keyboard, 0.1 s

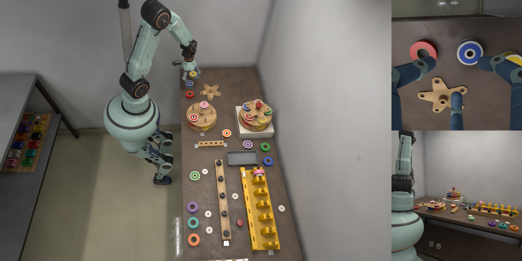R -38 1194 1174, 0 100 -2, 49 2 87, 62, tips 0 -39 146, 34 19 146, -33 19 146. Base. Camera 1290, 0 84 54, 100 0 0

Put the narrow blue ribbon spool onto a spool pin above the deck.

> f6 w7 e1
